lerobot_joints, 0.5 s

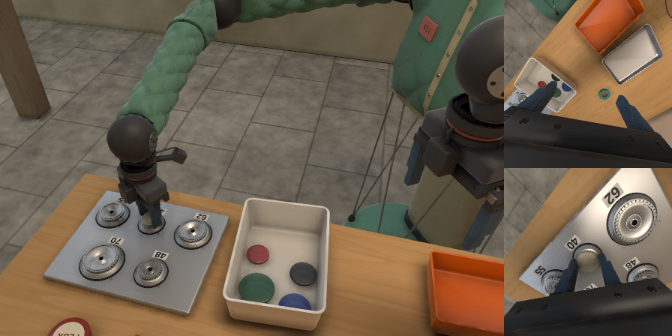R joints 86 10 -95 69 88 -83 35, 903 108 39, 0 0 -100, -41 91 0, 39. L joints -1 110 12 125 112 -87 37, 543 484 316, 0 0 -100, 0 100 0, 110. Torso joints 601. Camera 910 761 724, -26 -70 -66, -94 34 0
{"right_j1.pos": 86.4, "right_j2.pos": 10.4, "right_j3.pos": -95.1, "right_j4.pos": 69.3, "right_j5.pos": 88.4, "right_j6.pos": -82.9, "right_j7.pos": 35.1, "right_grip.pos": 35, "left_j1.pos": -1.3, "left_j2.pos": 109.9, "left_j3.pos": 12.2, "left_j4.pos": 124.7, "left_j5.pos": 112.0, "left_j6.pos": -87.0, "left_j7.pos": 36.5, "left_grip.pos": 100, "t1.pos": 600.7}

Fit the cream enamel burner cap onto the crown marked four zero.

{"right_j1.pos": 86.3, "right_j2.pos": 10.3, "right_j3.pos": -95.1, "right_j4.pos": 69.2, "right_j5.pos": 88.4, "right_j6.pos": -82.9, "right_j7.pos": 35.1, "right_grip.pos": 49, "left_j1.pos": -1.4, "left_j2.pos": 109.9, "left_j3.pos": 12.2, "left_j4.pos": 124.7, "left_j5.pos": 112.0, "left_j6.pos": -86.9, "left_j7.pos": 36.5, "left_grip.pos": 100, "t1.pos": 600.6}
